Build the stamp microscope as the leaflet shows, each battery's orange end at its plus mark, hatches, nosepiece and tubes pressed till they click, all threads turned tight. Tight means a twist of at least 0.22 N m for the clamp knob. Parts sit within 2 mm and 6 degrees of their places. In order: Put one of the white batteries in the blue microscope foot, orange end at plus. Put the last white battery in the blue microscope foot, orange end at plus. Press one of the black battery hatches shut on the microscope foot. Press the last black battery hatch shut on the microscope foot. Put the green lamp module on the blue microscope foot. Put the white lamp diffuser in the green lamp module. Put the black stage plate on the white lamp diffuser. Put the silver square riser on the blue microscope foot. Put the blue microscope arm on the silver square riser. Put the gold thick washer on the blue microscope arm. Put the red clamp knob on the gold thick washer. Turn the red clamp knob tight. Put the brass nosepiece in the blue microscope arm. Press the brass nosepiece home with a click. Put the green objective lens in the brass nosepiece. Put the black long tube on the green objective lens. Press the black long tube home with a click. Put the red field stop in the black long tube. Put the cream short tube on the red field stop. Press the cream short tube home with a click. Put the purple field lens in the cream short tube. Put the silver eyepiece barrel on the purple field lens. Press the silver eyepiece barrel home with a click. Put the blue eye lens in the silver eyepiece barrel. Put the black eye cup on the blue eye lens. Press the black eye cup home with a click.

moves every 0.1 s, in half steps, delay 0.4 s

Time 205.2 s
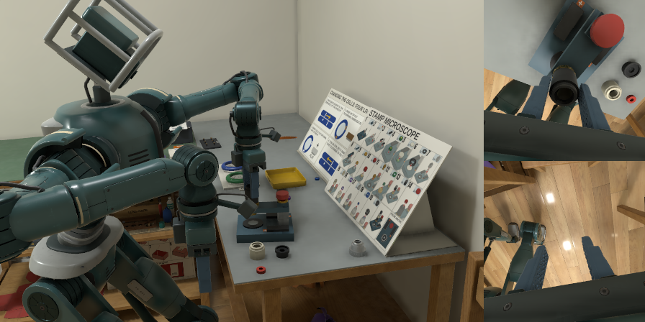C519 R476618431500600500513500401047e414567390 L499625538500600500536500407042e499567613

L500486500
L500470500
L500464500
L500468500e495476496
L500480500e496482498
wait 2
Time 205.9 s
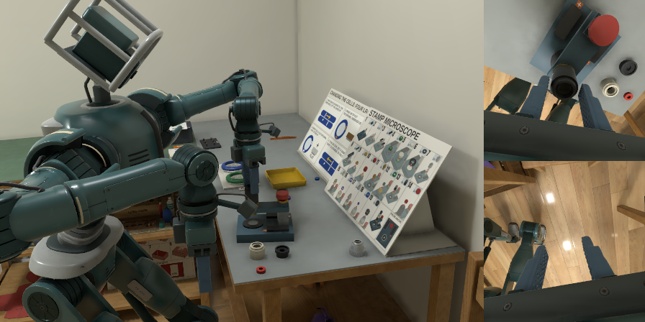C519 R476618431500600500513500401047e414567390 L499621538501600500536500407041e498566614

hold
L500500500500500500475
hold
hold
hold
hold
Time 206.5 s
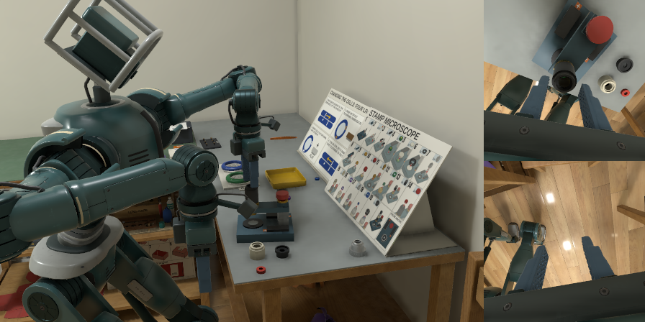C519 R476618431500600500513500401047e414567390 L499617538501600500536500407041e498563614

hold
L500506500
L500516500501500502500
L500524500
L500526500
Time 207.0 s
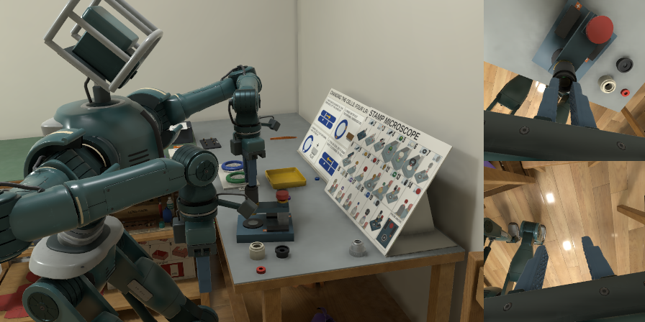C519 R476618431500600500513500401047e414567390 L499617538500600500536500407016e498563614

L500530500
hold
hold
hold
hold
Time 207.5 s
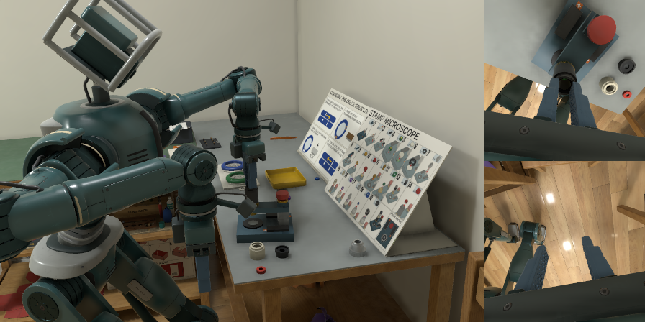C519 R476618431500600500513500401047e414567390 L499619538501600500536500407016e498564613

L500512500501500502518
L501494497
L502476480
L504466456
L505488430
L508518412
L509532404e529504407
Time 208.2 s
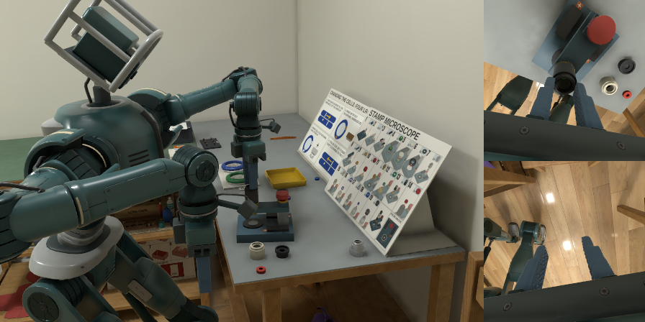C519 R477618431500600500513500401047e414567390 L499618538500600501536501407032e498564613

L509534404e521504406
L508534403
L509536404
L509542409
L508552419
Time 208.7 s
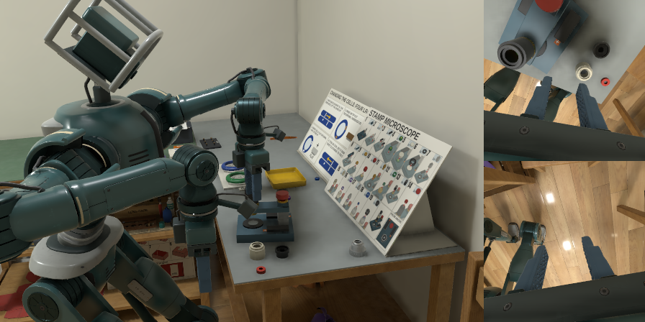C519 R476618431500600500513500401047e414567390 L501620517500600501536501407034e505562594

L506564439
L505568462
L503556482497500499500
L500536493
L502520499
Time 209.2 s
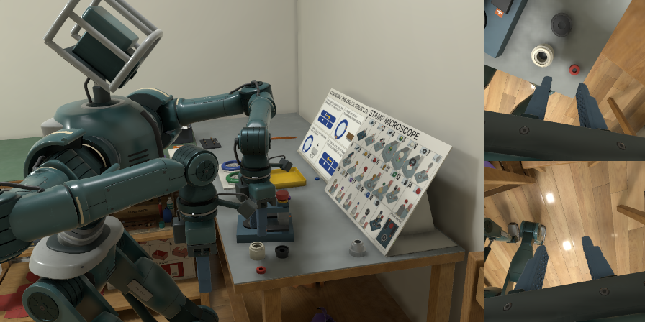C519 R476618431500600500513500401047e414567390 L503631493500600502536501407034e507567569

L500510500
L501504502
L500502500
hold
hold
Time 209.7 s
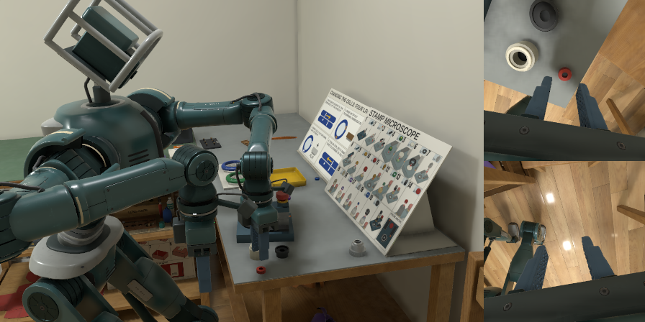C519 R476618431500600500513500401047e414567390 L503642489500600501536500407034e506574563

L500520500
L499538498
L499544498
L502534499
L500522500
L500512500
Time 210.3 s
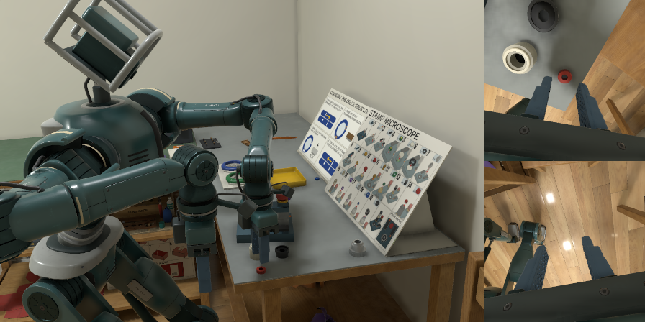C519 R476618431500600500513500401047e414567390 L503645489500600500536500407034e506575563

hold
hold
hold
L500500500500500500483
hold
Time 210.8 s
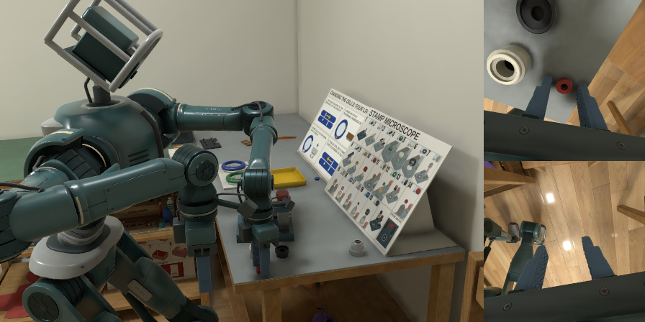C519 R476618431500600500513500401047e414567390 L503652489500600500536500407034e506580562

hold
hold
hold
hold
hold
hold
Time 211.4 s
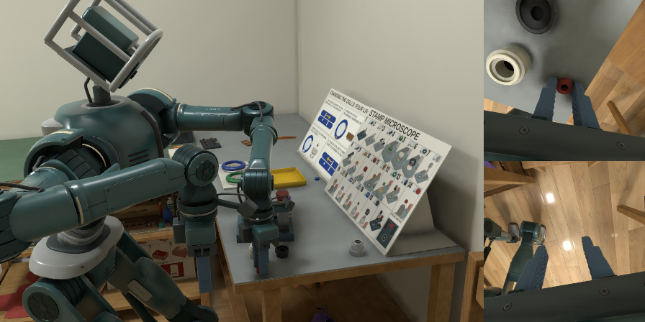C519 R476618431500600500513500401047e414567390 L503652489500600500536500407021e506580562

L500482500
L499460503
L499436510
L497422523
L496420544
L494430564
L493442578
L493450587e493466587
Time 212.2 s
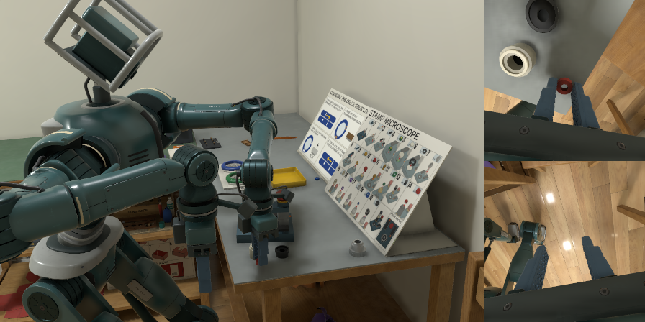C519 R476618431500600500513500401047e414567390 L503644490500600500536500407021e507576564

L493454590
L491456591
L491456591
L492456593
L492460586
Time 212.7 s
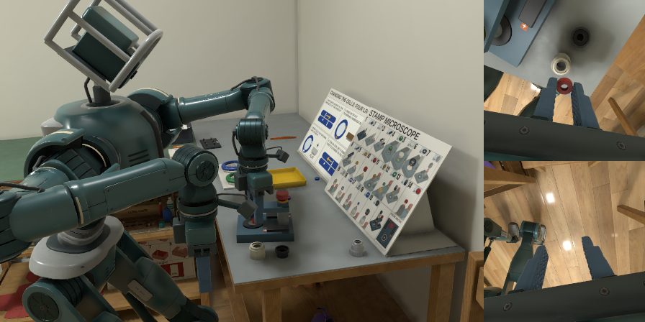C519 R476618431500600500513500401047e414567390 L502626507500600500536500407021e507565582

L494468576
L496488549
L499510522
L500516507
L500510504e497496502
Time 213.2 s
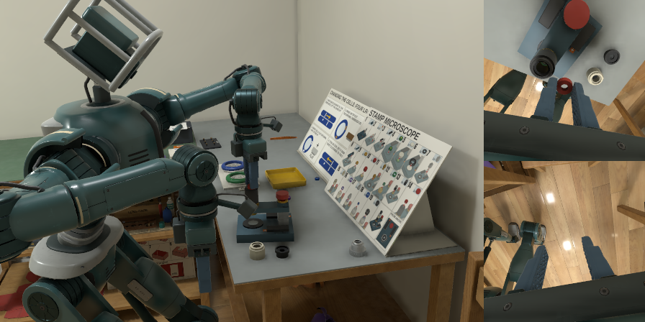C519 R476618431500600500513500401047e414567390 L500615531500600500536500407021e500561607

Le497494502
hold
hold
L501508497
L501518497
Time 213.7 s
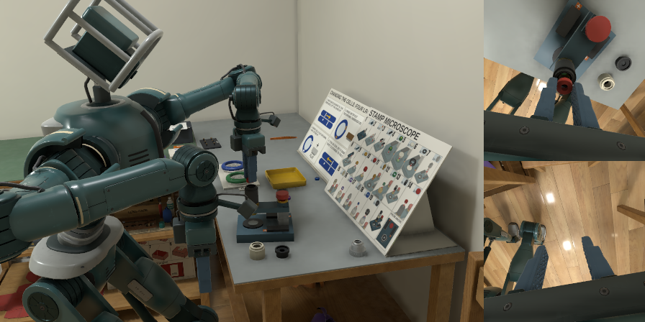C519 R476618431500600500513500401047e414567390 L499615538500600500536501407021e498562613

L502520499
L500516500
L500508500
hold
L500504500502500499500
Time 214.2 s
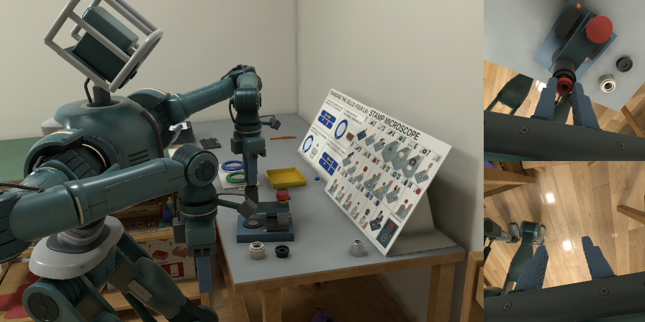C519 R476618431500600500513500401047e414567390 L499617538500600500536500407021e498562613

hold
hold
hold
L497502499
L499502498
L501502497
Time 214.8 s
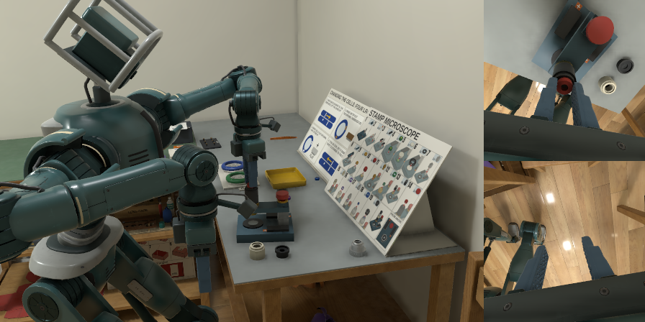C519 R476618431500600500513500401047e414567390 L499618538500600501536500407021e498563613

L502502499
L503502501
L502502503
hold
L499502503
L497502502
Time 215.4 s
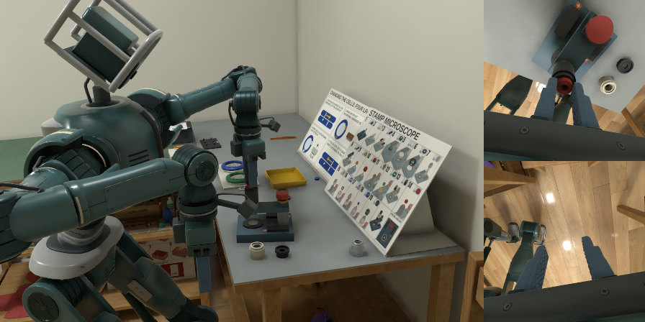C519 R476618431500600500513500401047e414567390 L499618538500600501536501407021e498563613

L497504499
hold
hold
hold
L502500499
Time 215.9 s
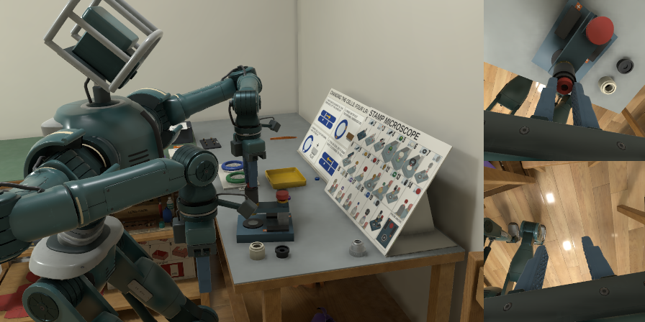C519 R476618431500600500513500401047e414567390 L499618538500600501536500407021e498563613

hold
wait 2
L500500500500500500510
L500500500500500500506
hold
hold
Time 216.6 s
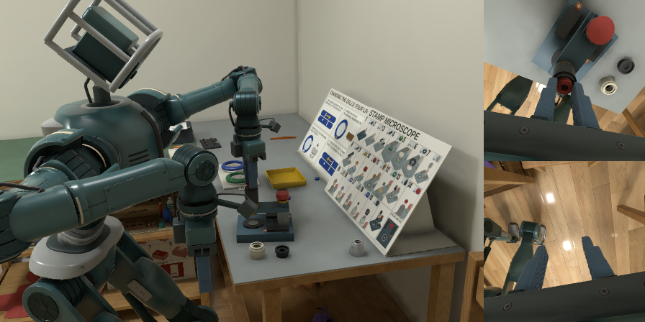C519 R476618431500600500513500401047e414567390 L499619538500600501536501407021e498563613

hold
hold
L501480497500500500524
L499464487
L502474452
L507496417
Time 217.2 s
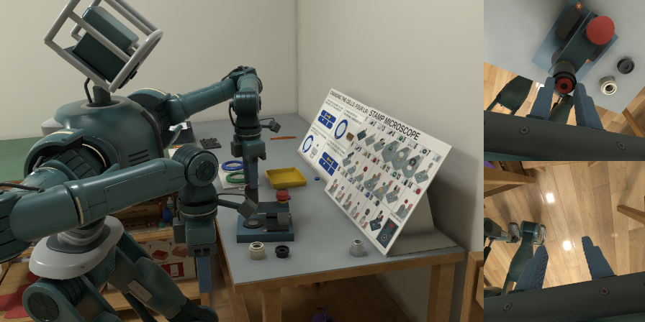C519 R476618431500600500513500401047e414567390 L499619538500600501536501407027e498563613

L508514395e533490399
L506526396
L506548411497498499500
L505570430
L504584456
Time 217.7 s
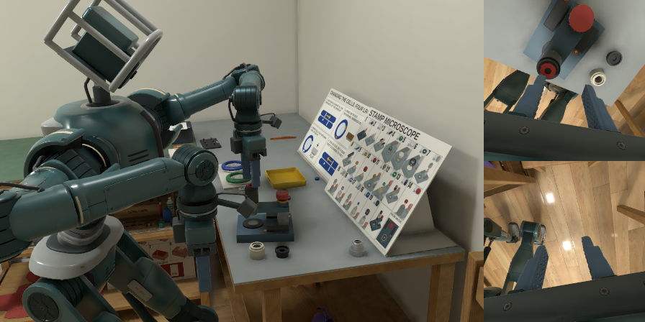C519 R476618431500600500513500401047e414567390 L500614529500600501536501407051e502560603

L503586473
L503568489
L501542497
L500522500
L498512501
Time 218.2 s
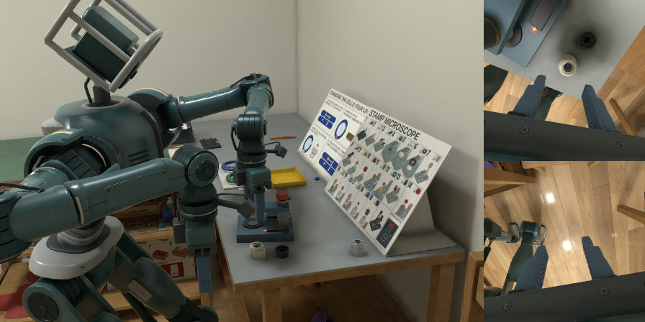C519 R476618431500600500513500401047e414567390 L501628507500600501537501407051e507566582

L500506500
hold
hold
hold
L499514503
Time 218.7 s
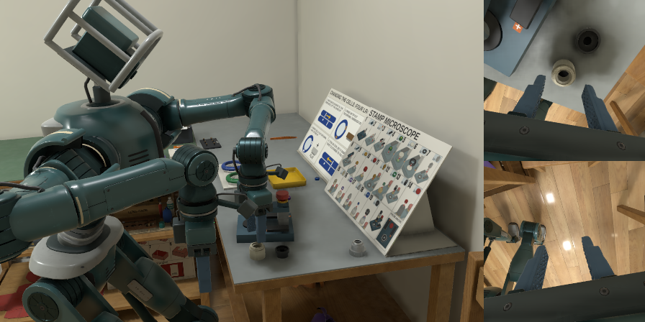C519 R476618431500600500513500401047e414567390 L501639506500600500537500407051e508572580

L499528503
L501540502
L501542502
L500534500
L500526500
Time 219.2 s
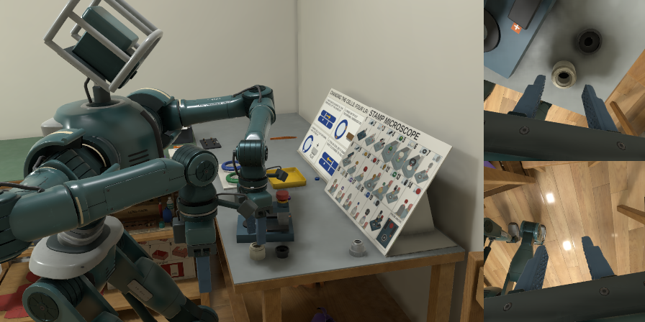C519 R476618431500600500513500401047e414567390 L501642506500600500537500407051e508572580

L500516500
L500508500
hold
hold
L500500500500500500478
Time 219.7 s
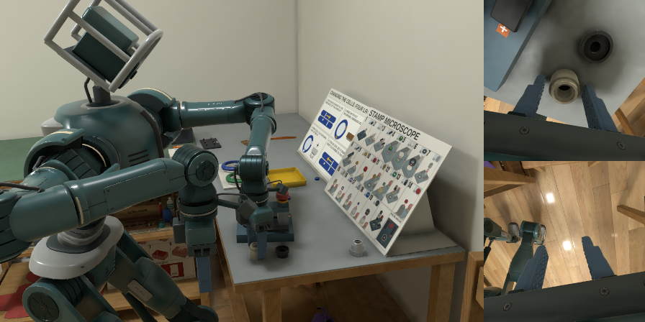C519 R476618431500600500513500401047e414567390 L501650507500600500537500407051e508577579

hold
hold
hold
hold
hold
L500480500
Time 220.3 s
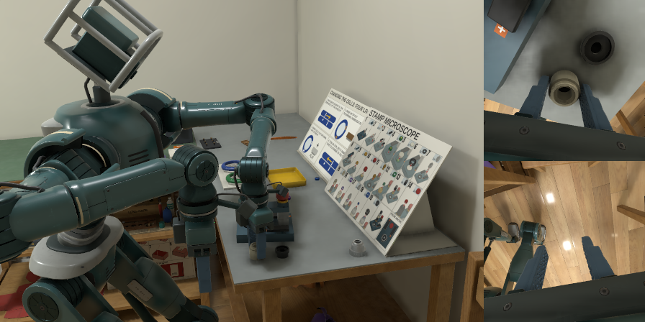C519 R476618431500600500513500401047e414567390 L501651506500600500537500407038e508578579

L500458500
L500432500
L499414503e495448508
L498402513
L497400523
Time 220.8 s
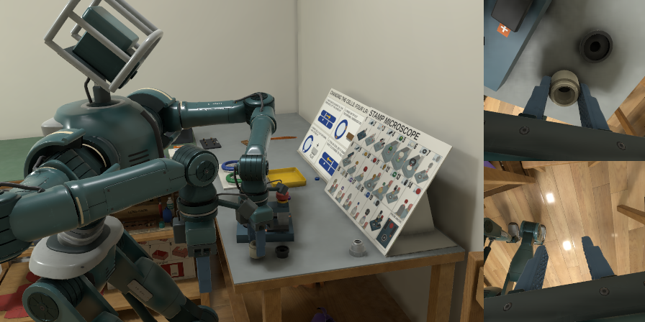C519 R476618431500600500513500401047e414567390 L501648506500600500537500407037e508577579

L497406541
L495418563501502502500
L495442582
L495460594
L493474595
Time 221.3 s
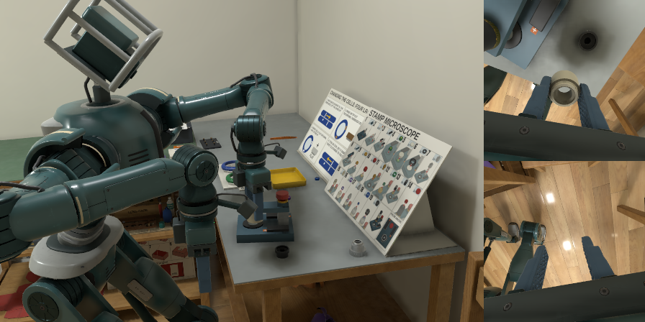C519 R476618431500600500513500401047e414567390 L501624510501600500537500407037e507565584

L493482587e464496581
L495500559503500501500
L499516526
L500518507
L502512503
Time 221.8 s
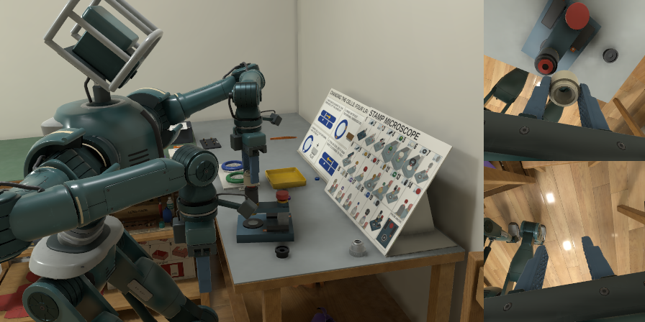C519 R476618431500600500513500401047e414567390 L500611532500600500536500407037e501560605

hold
L500502500
hold
hold
L500510500
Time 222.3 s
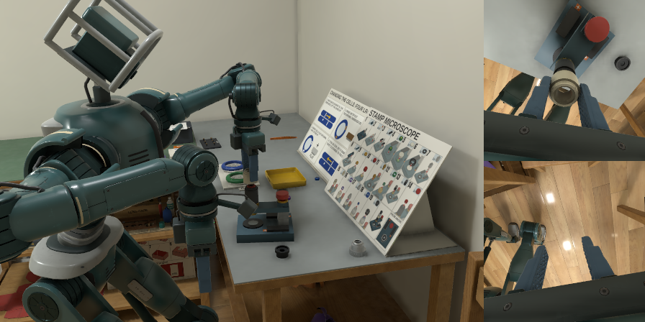C519 R476618431500600500513500401047e414567390 L499614538500600501536501407037e497561613

L500518500
L500520500
L502518499499500498500
hold
L500502500
hold
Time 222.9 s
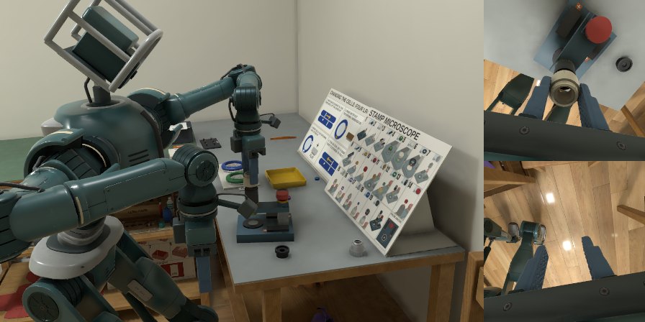C519 R476618431500600500513500401047e414567390 L499616538500600501536501407037e498562613

hold
L500500500500500500510
L500500500500500500507
hold
hold
hold
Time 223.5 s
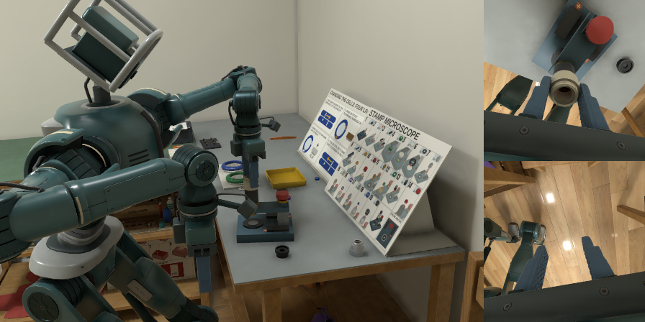C519 R476618431500600500513500401047e414567390 L499618538500600500536500407037e498563613

hold
L500486500
L500472500
L500466500
L497472499
L499482498
hold
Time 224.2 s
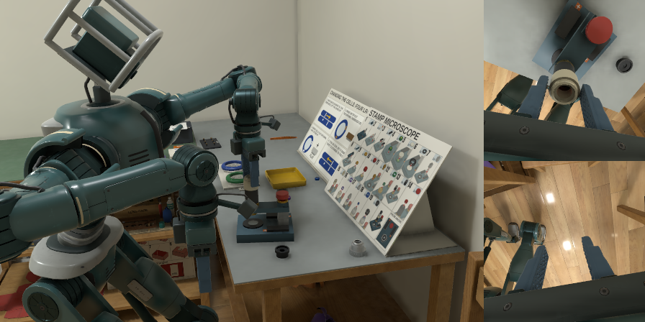C519 R476618431500600500513500401047e414567390 L500616538501600500536500407044e498563613

hold
hold
L500500500500500500475
hold
hold
hold
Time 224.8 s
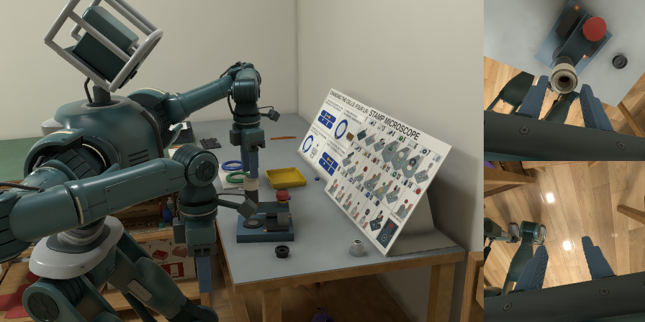C519 R476618431500600500513500401047e414567390 L499611538501600500536500407044e497560613

hold
hold
L500506500
L499516503
L499524503
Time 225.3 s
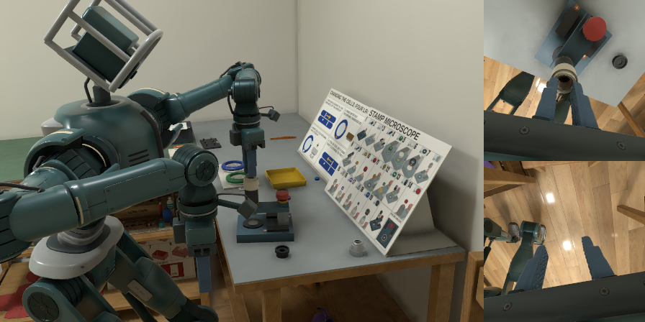C519 R476618431500600500513500401047e414567390 L499611538501600500536500407019e497560613

L500526500
L500530500
hold
L501530502
hold
hold
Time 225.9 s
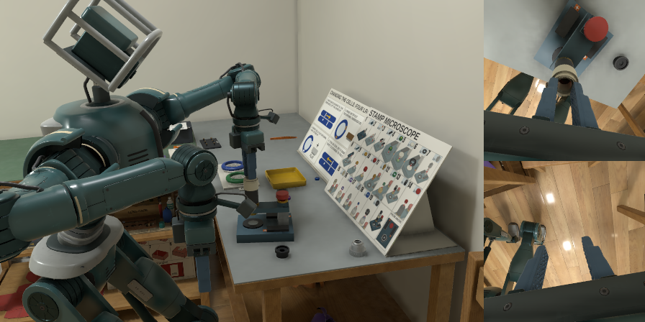C519 R476618431500600500513500401047e414567390 L499613538501600500536500407019e497561613

L501508502501500502518
L503490505e496488500
L512482525
L523482551
L535510575
L542538587
L544550590
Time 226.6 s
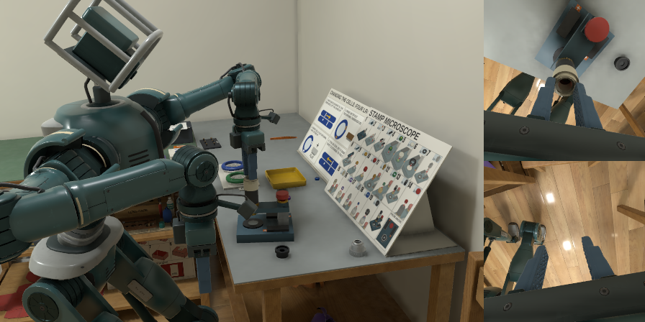C519 R477618431500600500513500401047e414567390 L500612539500600501536501407031e497561613

L544552590
L542552591e450528553
L542552591e452524545
L543550588e455522538
L543552588500500500500
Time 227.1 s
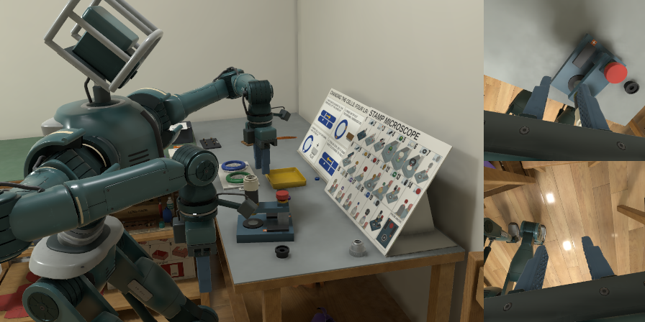C519 R476618431500600500513500401047e414567390 L509617558500600500536500407037e488567630

L540554583
L534554570
L521548543
L508538518
L503522505
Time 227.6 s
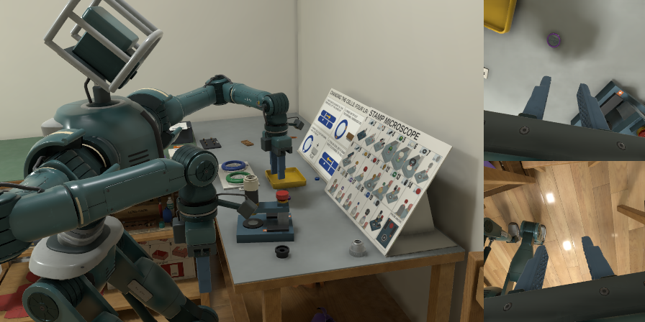C519 R476618431500600500513500401047e414567390 L521631582500600500536500407037e475574642

L501512502
hold
hold
hold
hold
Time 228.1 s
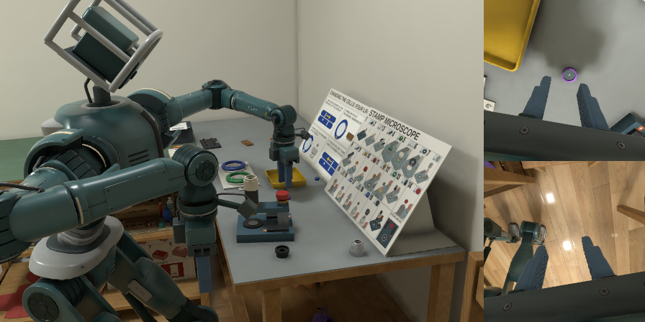C519 R476618431500600500513500401047e414567390 L526642592500600501536501407037e472578644

L501510495
L502522492
L502534492
L502538492
L501532495
L501522497
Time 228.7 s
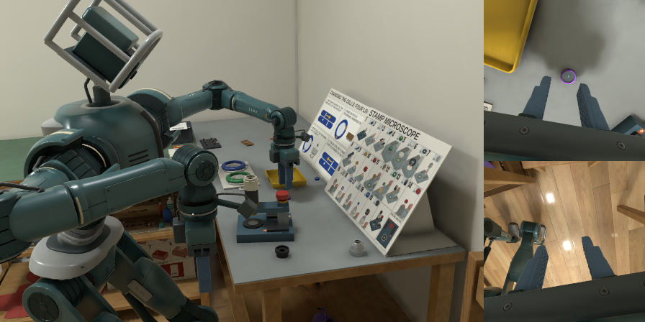C519 R476618431500600500513500401047e414567390 L526644592500600501536500407037e473578644

L500512500
L500506500
hold
hold
hold
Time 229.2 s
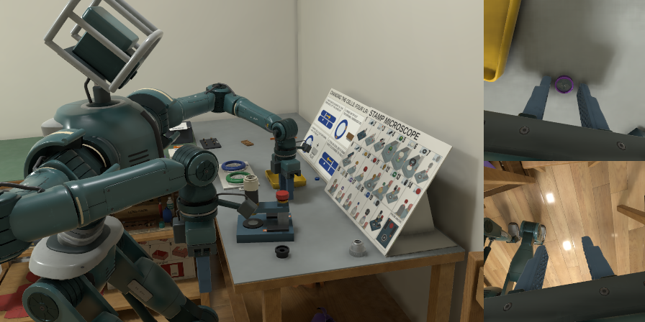C519 R476618431500600500513500401047e414567390 L526652590500600501536501407037e475580642

L500500500500500500483
hold
hold
hold
hold
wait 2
